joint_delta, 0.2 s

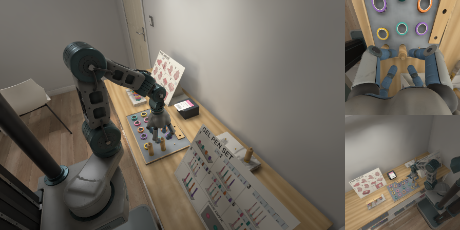R joints -52 40 0 139 0 41 58, 410 184 121, 1 0 -100, 70 -72 0, 47, tips 0 -33 157, 34 0 157, 0 33 157, -34 0 157. Torso joints 581. Base. Camera 218 -404 757, 31 71 -64, 89 -44 -5

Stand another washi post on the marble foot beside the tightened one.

R503495554517500429502491t500505498i492500498m500492497r508500498 B500500500
